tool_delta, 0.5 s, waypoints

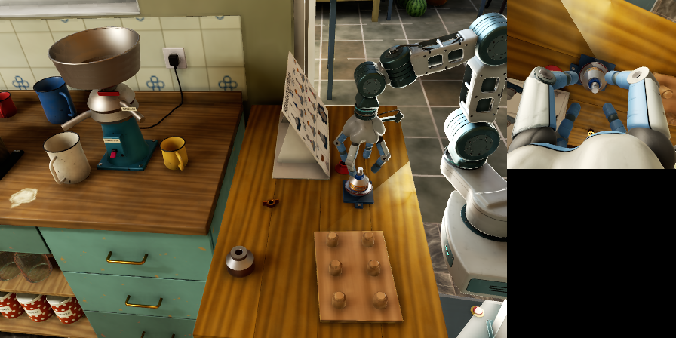R 250 797 990, -1 100 0, -58 0 -81, 70, tips 0 -44 157, 44 0 158, 0 45 157, -44 0 158. Base. Camera 1769, -4 63 78, 100 7 0

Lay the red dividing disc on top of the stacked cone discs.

R432436536501501521496t500501501i498500500m500497500r501500501 B501500500
